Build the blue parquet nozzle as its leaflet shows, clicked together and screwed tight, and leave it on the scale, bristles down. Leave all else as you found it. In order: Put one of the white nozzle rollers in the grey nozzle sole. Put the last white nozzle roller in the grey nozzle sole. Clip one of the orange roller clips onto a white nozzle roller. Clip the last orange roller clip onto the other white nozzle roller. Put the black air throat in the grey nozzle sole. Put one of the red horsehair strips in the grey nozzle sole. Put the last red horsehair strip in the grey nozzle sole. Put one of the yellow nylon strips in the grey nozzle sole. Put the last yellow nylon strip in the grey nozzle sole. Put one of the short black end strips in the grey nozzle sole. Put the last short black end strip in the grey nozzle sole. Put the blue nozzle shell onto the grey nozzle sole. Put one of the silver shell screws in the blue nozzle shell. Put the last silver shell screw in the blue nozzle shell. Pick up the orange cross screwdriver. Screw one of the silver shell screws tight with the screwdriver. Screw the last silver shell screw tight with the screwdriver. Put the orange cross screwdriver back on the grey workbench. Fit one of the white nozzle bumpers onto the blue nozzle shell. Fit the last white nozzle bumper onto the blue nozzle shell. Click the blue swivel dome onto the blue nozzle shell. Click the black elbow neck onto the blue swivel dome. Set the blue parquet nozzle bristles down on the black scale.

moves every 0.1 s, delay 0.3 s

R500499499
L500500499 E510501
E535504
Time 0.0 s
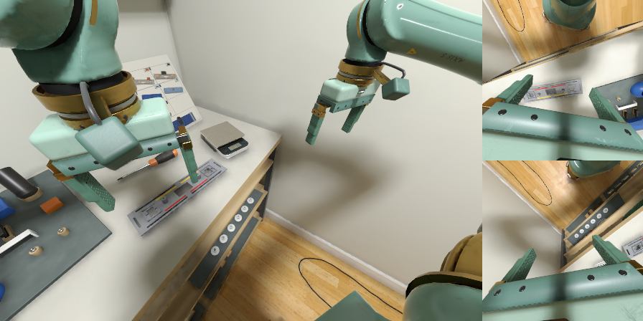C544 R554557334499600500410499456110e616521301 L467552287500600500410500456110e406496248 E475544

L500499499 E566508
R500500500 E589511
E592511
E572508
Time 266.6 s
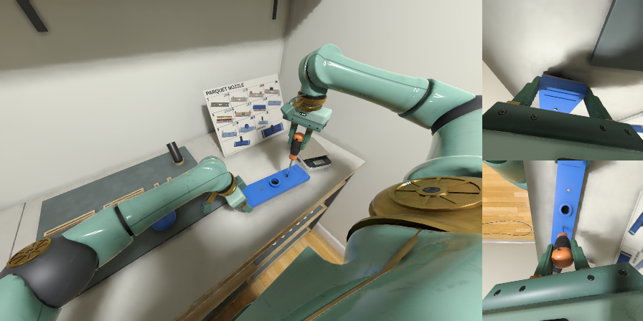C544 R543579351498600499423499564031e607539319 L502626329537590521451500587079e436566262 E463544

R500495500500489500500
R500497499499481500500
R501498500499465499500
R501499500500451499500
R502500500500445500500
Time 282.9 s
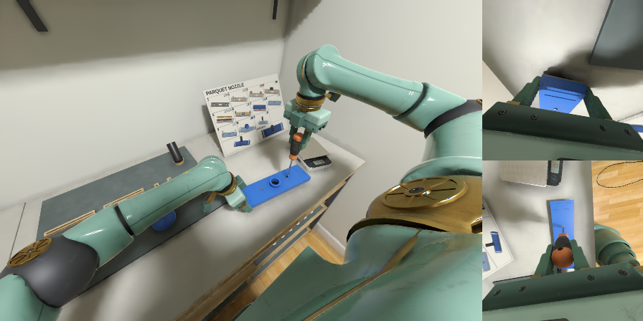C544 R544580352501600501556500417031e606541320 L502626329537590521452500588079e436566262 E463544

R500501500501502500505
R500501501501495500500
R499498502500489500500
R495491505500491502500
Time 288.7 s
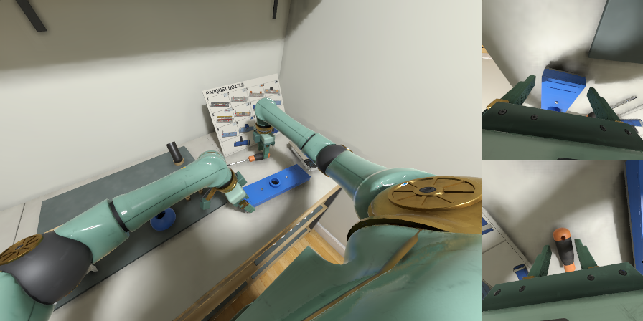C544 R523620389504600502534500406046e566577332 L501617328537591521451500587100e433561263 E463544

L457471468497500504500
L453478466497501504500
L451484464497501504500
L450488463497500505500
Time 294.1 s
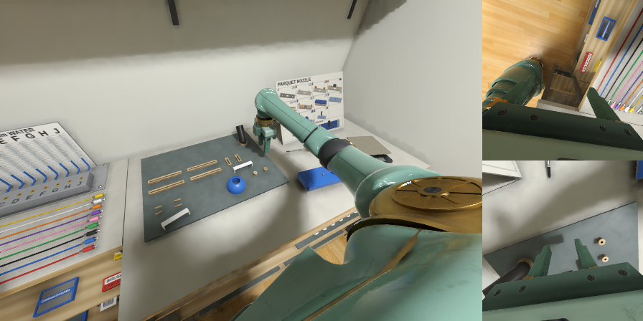C544 R523614389505600502534500406046e567574334 L382593238500600500451500587100e381538166 E463544

R462481461500515501500
R459488458500517501500
R458492457500519501500
R457494457499520501500e480494506
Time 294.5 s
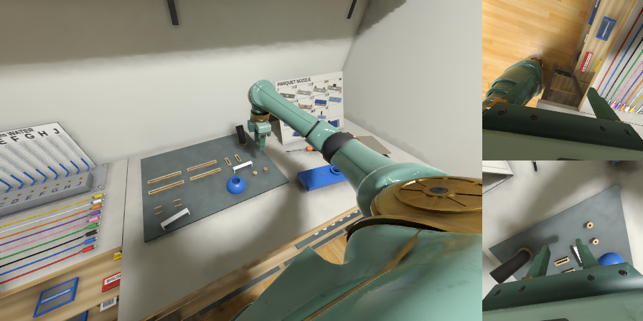C544 R514604379504600503519502402050e567568336 L382593238500600500451500587100e381538166 E463544

R457496456499520502500
R456498456500520502500
R457499456500521502500
R457500456500522502500e466496503
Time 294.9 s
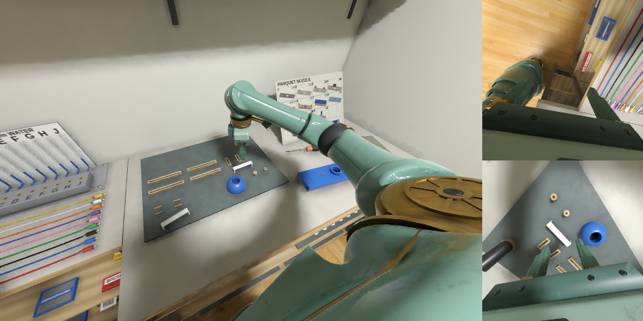C544 R496601361504600502492502400050e560565338 L382593238500600500451500587100e381538166 E463544

R457501457500521502500e462498501
R456501457500520501500e459497498
R457503457500520501500e458497496
R458504457500519502500e458498493
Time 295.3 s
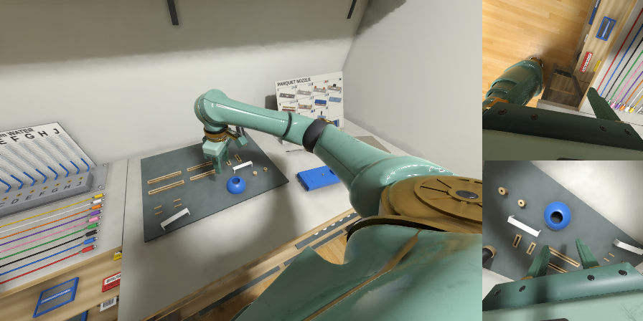C544 R481601345502600501465502406050e550563340 L382593238500600500451500587100e381538166 E463544

R459508458499517502500e458502489
R460512460499516502500e459505485
R466517465500513501500e466509484
R474520473500510501500e474513484
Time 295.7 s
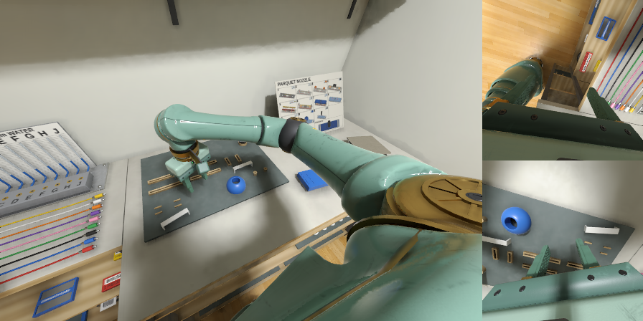C544 R461602324502600501437502422050e528561336 L382593238500600500451500587100e381538166 E463544

R484522483500507501500
R492522492500504502500
R498516497
R500509499
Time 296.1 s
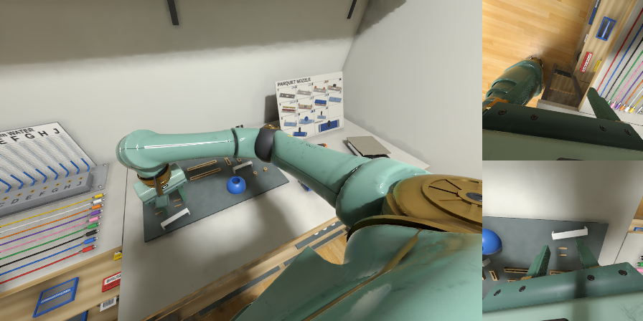C544 R448610311501600500424501435050e516566330 L382593238500600500451500587100e381538166 E463544

R501504500500500500500
hold
hold
R500499500
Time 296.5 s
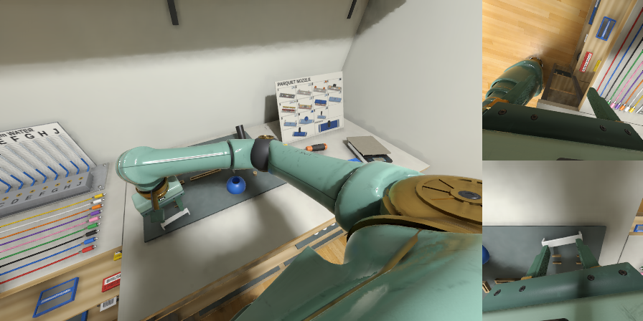C544 R446616309500600500423500436050e516569328 L382593238500600500451500587100e381538166 E463544

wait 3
R501500500500500500540
R501500500500500500540
R500500500500500500540
R500499499500500500519
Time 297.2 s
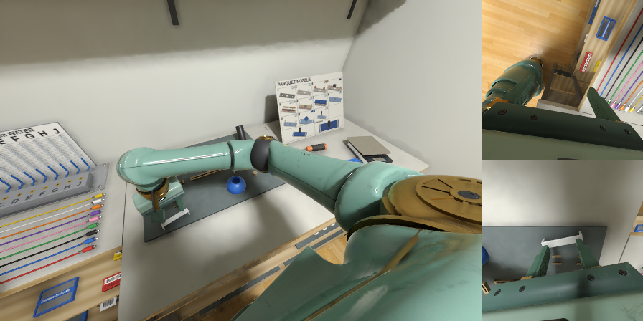C544 R446616309500600500423501436056e516569328 L382593238500600500451500587100e381538166 E463544

hold
hold
hold
hold
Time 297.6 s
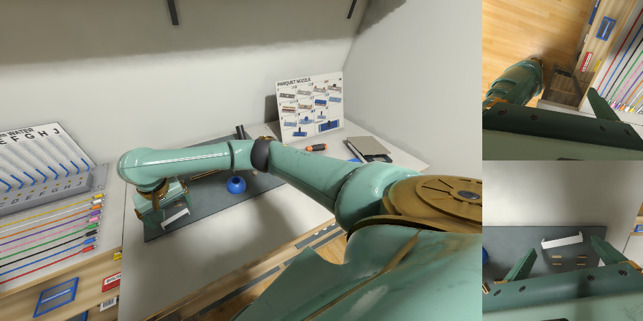C544 R446616309500600500423501436105e516569328 L382593238500600500451500587100e381538166 E463544

R500505500500501500500
R501514501
R501520501500501501500
R501521500
R501516499
R500508499500500500500
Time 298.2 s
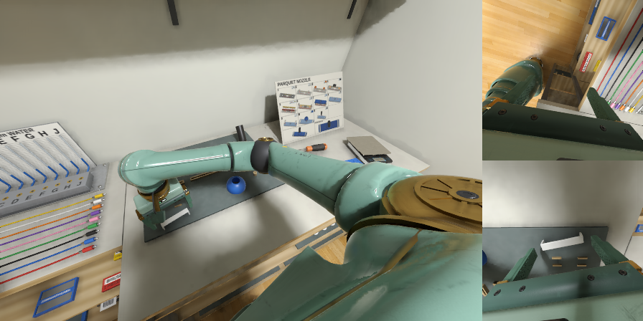C544 R447620310501600500422501437105e517573327 L382593238500600500451500587100e381538166 E463544

R500501500
hold
hold
hold
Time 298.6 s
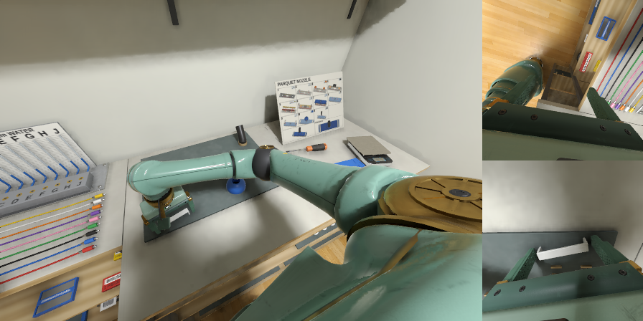C544 R446626310500600500422500438105e517575326 L382593238500600500451500587100e381538166 E463544

R500500500500500500471
hold
hold
hold
hold
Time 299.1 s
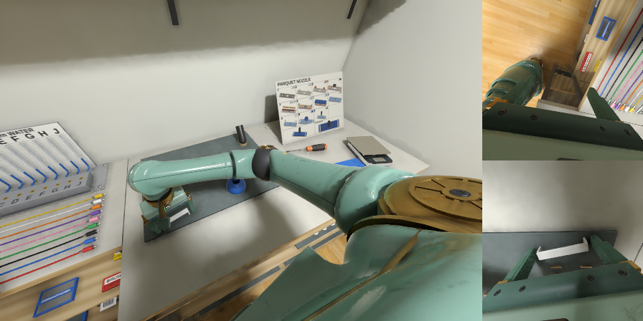C544 R447626310500600500422500438087e517575326 L382593238500600500451500587100e381538166 E463544

hold
R501490500500499500500
R504480501500498500500
R516473505500495500500e512487513
R530471509500492500500e525487518
R543474514499489499500e538487520
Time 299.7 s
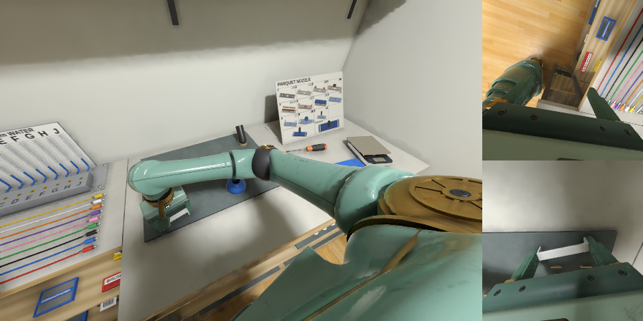C544 R447624310500600500422500437087e517574326 L382593238500600500451500587100e381538166 E463544

R552480517499486499500e548489519
R557487518499484499500e555492515
R559491519500483499500e558495510
R559494519500483498500e559496504
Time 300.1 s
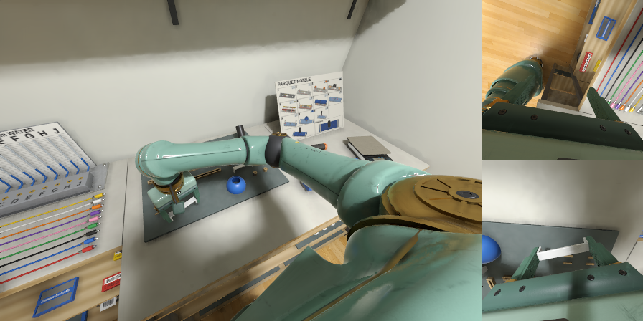C544 R458613313499600500430500429087e527569334 L382593238500600500451500587100e381538165 E463544

R559497519500482498500e560496498
R559498518499481499500e562496493
R560499518499481499500e563494488
R560500519500481499500
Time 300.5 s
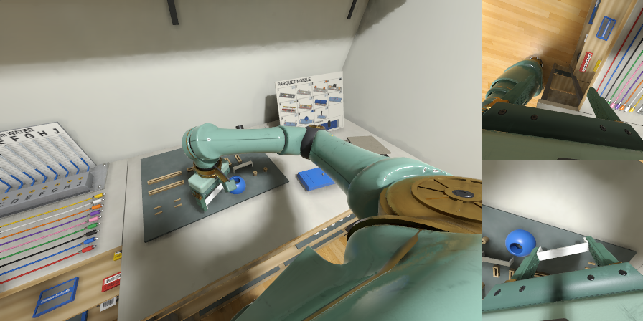C544 R484609323499600500451500413087e558566338 L382593238500600500451500587100e381538165 E463544

R559500520500480499500
R559500519500480499500
R559500519500481499500
R559500519500482499500
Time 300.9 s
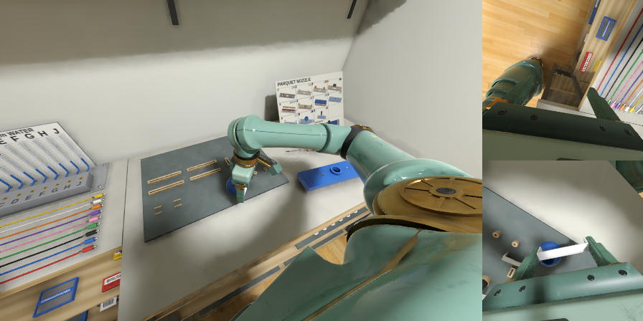C544 R509608332499600500478500403087e585562332 L382593238500600500451500587100e381538165 E463544

R559499518500483500500
R558499518500484500500
R556501518500485500500
R550503516500487500500
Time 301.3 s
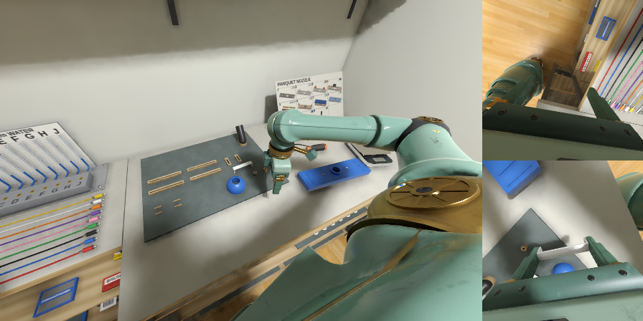C544 R534609340500600500505500400087e606545320 L382593238500600500451500587100e381538165 E463544

R543505514500490500500
R532509510500493500500
R521513506500495500500
R510511503500497499500
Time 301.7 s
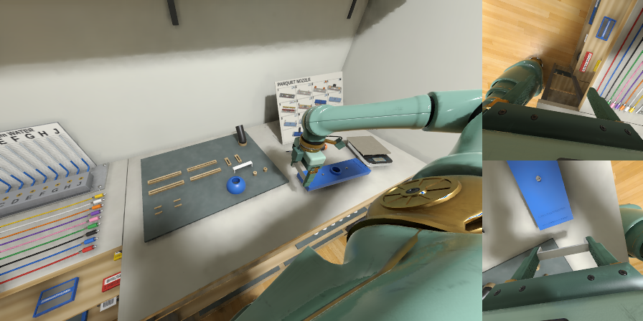C544 R556610348500600500525500403087e613527311 L382593238500600500451500587100e381538166 E463544

R503508501
R500504499
hold
hold
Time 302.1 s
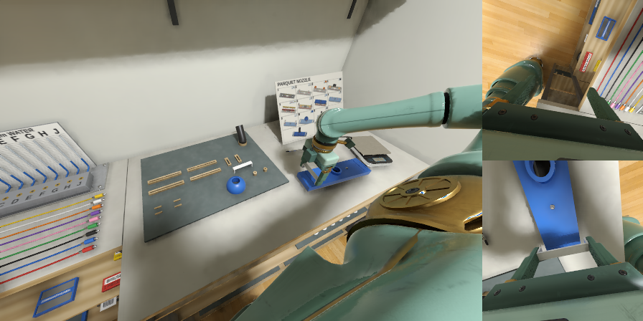C544 R563614351500600500531500405087e613526310 L382593238500600500451500587100e381538166 E463544

hold
hold
R500502501500500501500
R500504501501500502500
R500505501
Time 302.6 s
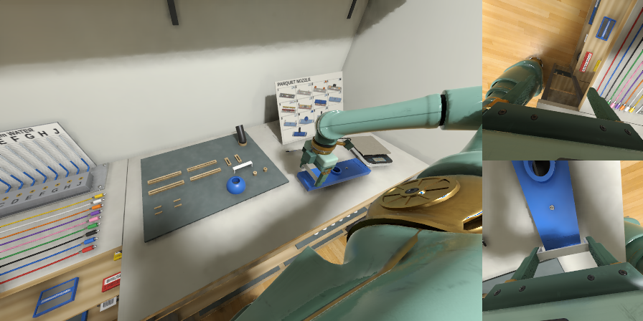C544 R563615351500600500531500405087e613526310 L382593238500600500451500587100e381538166 E463544

R500505500
R500507500
R500509500
R500509500
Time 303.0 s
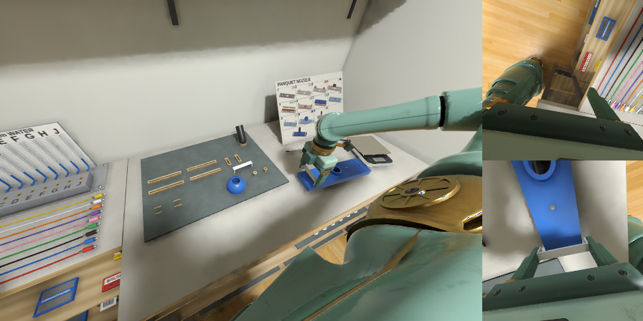C544 R563617351498600501531501405087e613527310 L382593238500600500451500587100e381538166 E463544

R500509499
R500509499
R500508500
R500508500
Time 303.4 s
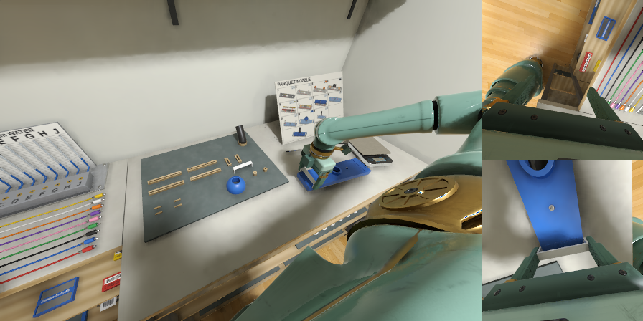C544 R563621351498600501531501405087e613529312 L382593238500600500451500587100e381538166 E463544

R500507500
R500506499
R501508499
hold
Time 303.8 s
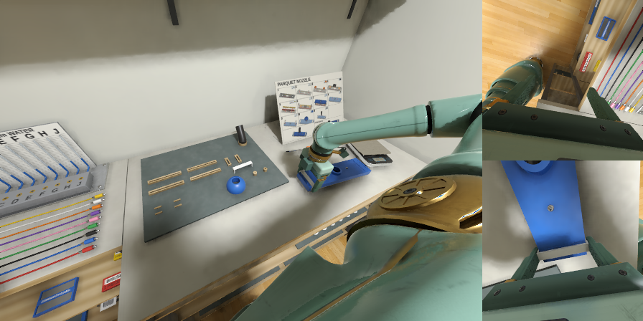C544 R563624351498600501531501405087e612531313 L382593238500600500451500587100e381538166 E463544

hold
R500502500
R500498499
R500496500
R500495500
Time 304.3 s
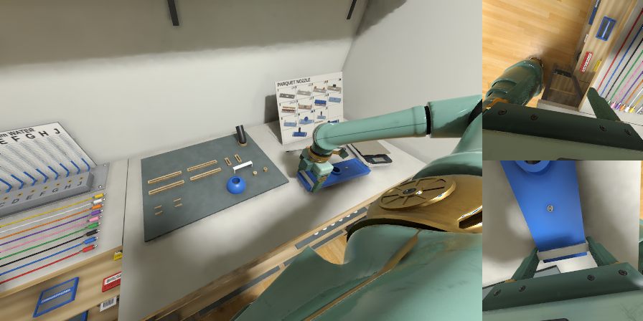C544 R563624351499600501531501405087e612531313 L382593238500600500451500587100e381539166 E463544

hold
hold
hold
hold
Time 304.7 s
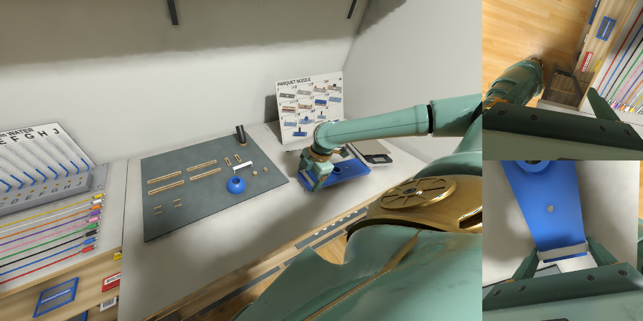C544 R563623351498600500531501405087e612530312 L382593238500600500451500587100e381538166 E463544

hold
R501500499
R501502499
R500502500
R500501500
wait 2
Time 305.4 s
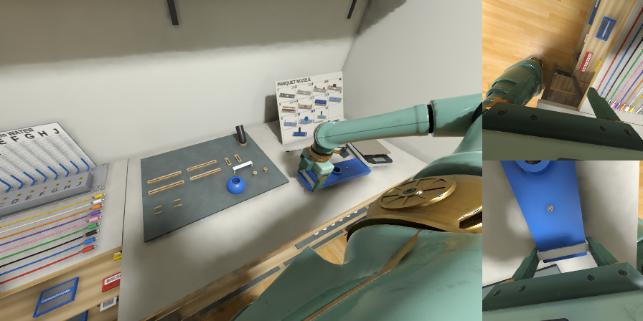C544 R563624351498600501531501405087e612531312 L382593238500600500451500587100e381538166 E463544

hold
R500500500500500500513
hold
hold
hold
